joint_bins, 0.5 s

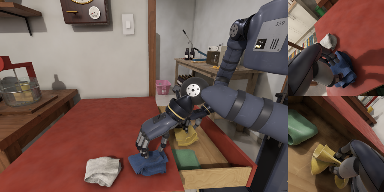R joints -2 23 -57 108 -37 -64 70, 378 -56 724, 24 0 -97, 97 2 24, 8, tips 15 33 125, 21 57 126, 4 55 125, -12 51 121, -27 52 109. L joints 31 32 -37 96 22 -72 36, 595 212 856, 1 0 -100, -100 0 -1, 29, tips 15 -25 124, 21 -69 125, 4 -69 125, -12 -69 122, -27 -71 109. Torso joints 733. Base. Camera 625 548 1161, -1 -94 -35, -100 2 -3

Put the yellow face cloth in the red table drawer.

132 126 130 119 137 132 126 1 128 128 128 128 128 128 128 128 128 128 128 128 128 127 128 128 128 128 128 128 128 128 77 128 128 128 128 128 128 128 128 128 128 128 128 128 128 128 128 128 128 128
